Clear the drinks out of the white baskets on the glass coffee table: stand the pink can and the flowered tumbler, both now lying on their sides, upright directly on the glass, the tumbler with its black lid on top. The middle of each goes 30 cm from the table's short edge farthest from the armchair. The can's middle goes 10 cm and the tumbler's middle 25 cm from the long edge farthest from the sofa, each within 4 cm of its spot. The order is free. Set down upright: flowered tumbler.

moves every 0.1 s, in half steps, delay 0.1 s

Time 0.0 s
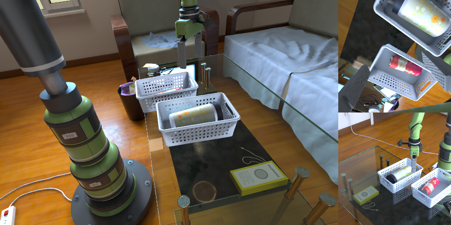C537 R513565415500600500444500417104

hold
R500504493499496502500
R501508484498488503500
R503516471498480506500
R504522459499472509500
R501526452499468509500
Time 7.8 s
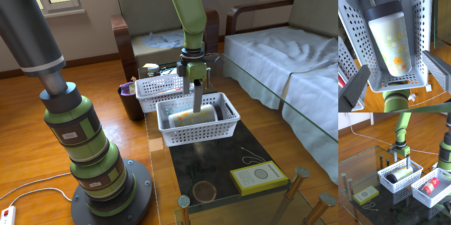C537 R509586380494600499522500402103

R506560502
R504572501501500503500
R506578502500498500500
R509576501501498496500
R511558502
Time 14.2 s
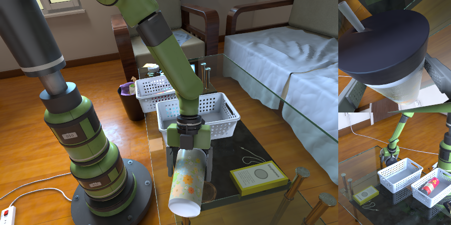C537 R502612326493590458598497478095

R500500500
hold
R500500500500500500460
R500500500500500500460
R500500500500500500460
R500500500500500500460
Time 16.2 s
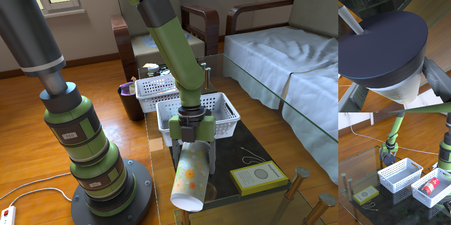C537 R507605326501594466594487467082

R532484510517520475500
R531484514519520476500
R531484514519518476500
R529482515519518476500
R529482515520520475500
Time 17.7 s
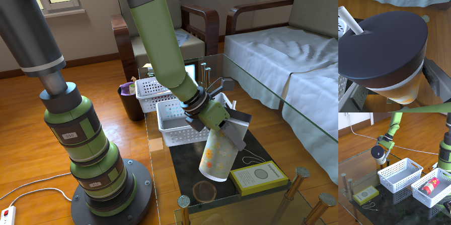C537 R531589337557582498540470414082

R522488510520520475500
R521492512520518475500
R519494511519518476500
R519494511519518476500
R518494510521518476500
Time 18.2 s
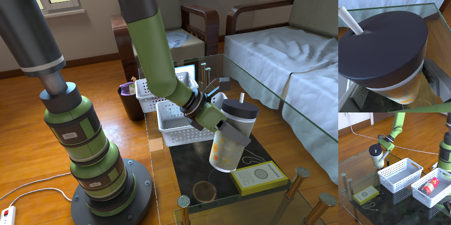C537 R537587340574567500517480404082

R516492508521518476500
R513490506519518476500
R511494505517516478500
R511504502514512483500
R506512502510508490500
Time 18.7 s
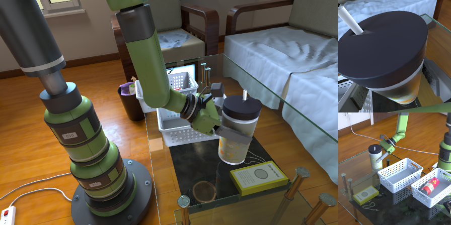C537 R541585341587550497499497400082

R502510501506504495500
hold
hold
hold
R500512500
R500524500
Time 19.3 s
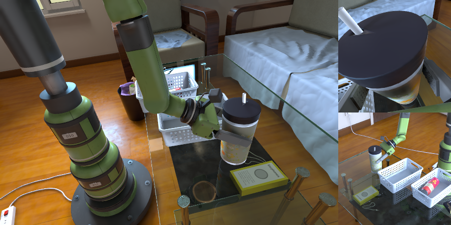C537 R542587341588547497496500400082

R499526502
R500518500
R500512500
R500510500
hold
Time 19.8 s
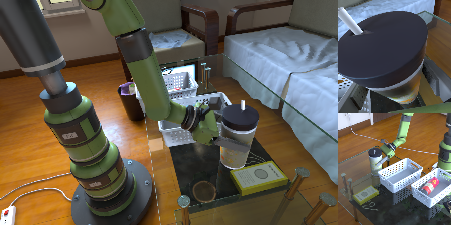C537 R542592342588547497496500400082

hold
R497504501500500500522
hold
hold
hold
hold
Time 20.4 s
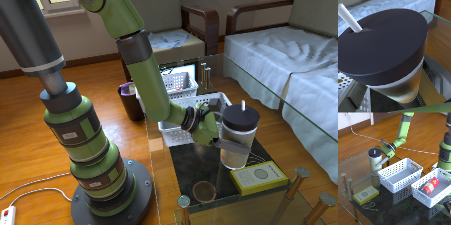C537 R542593342589546497496501400103

hold
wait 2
R488494499499500502500
R476488500
R461482500498498506500
R451478501498496511500
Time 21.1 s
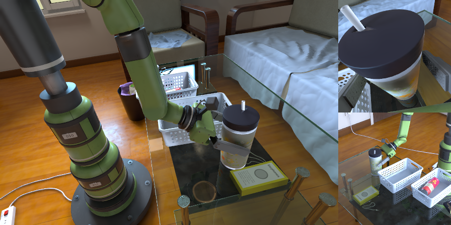C537 R539592342588547497496500400104

R443474505499492516500
R439474514500490522500
R439480529498492528500
R441486547498490532500
R449494567496488534500
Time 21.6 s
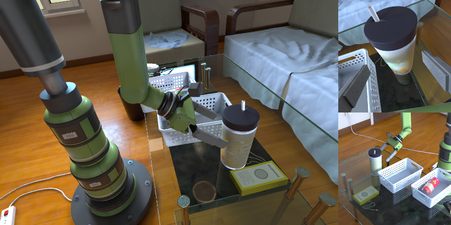C537 R524585345579562501502498400104

R457502582497488537469
R463506591500486536500
R466506596501484534500
R466508600499484533500
R466508603498484532500
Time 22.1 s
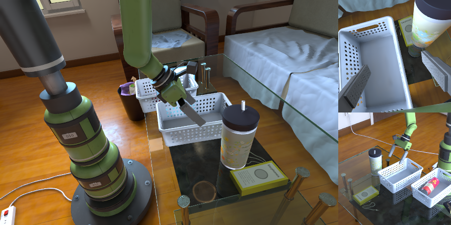C537 R512585367554584508515499401097

R466506603499486530500
R464504603497488529500
R462502602495490528500
R461500600495492525500
R461500600493492524500
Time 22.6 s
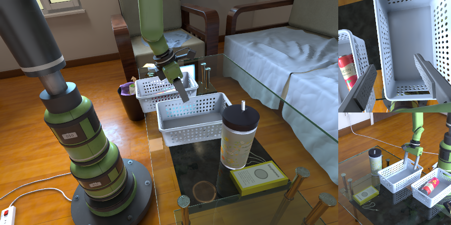C537 R501587398525596509528502404073

R460500598493492522500
R458498594492492519500
R458498587492494519500
R465498573494496515500
R474498552495496511500
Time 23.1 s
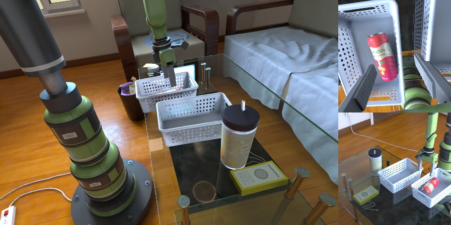C537 R490586423506600503533501406073

R485498529
hold
hold
hold
hold
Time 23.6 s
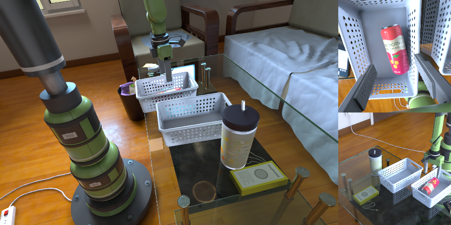C537 R487586429502600501535500406073

R509514504
R520530509
R529544515
R532554517
R531562511
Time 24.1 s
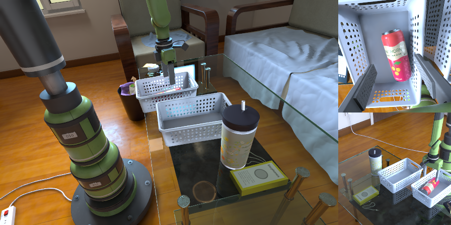C537 R491592430502600501535500406073

R525566505499500502500
R518566502
R512564503501500498500
R505550503
R502536501
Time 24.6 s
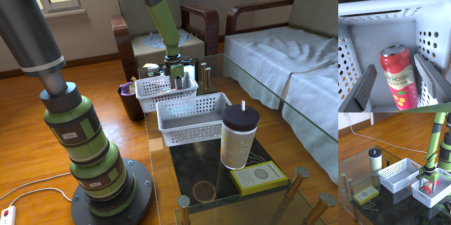C537 R497611432501600501535500406073

R502522501
R500516500
hold
R500502500
hold
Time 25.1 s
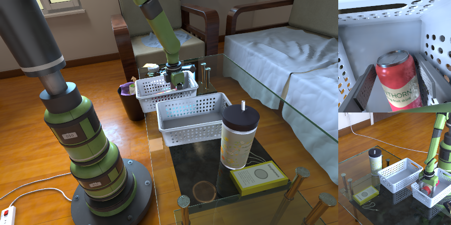C537 R497616432502600501535500406073

R500500500500500500482
hold
hold
hold
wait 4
R496486499
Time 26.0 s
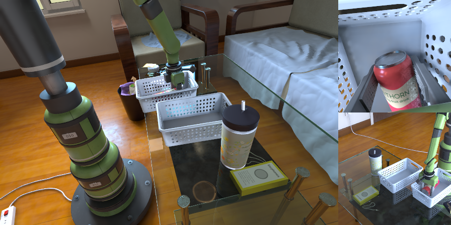C537 R497616432502600501535500406057

R491472496
R485458494
R478452493
R475454490
R475464490
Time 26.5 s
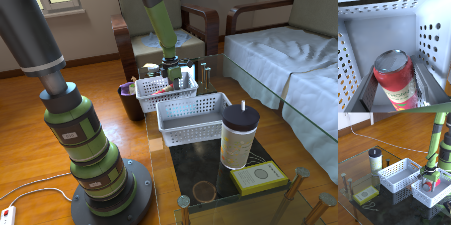C537 R494608431502600501535500406057

R485478494
R494490498
R500496500
R500500500500500500490
R500500500500500500490
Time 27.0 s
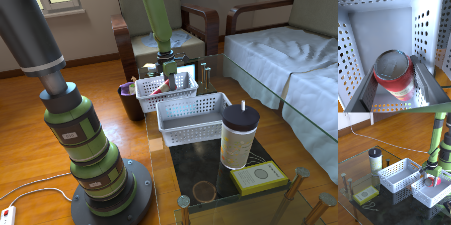C537 R490603430502600501535500406057

R500500500500500500490
hold
hold
hold
R500490500
R501476503
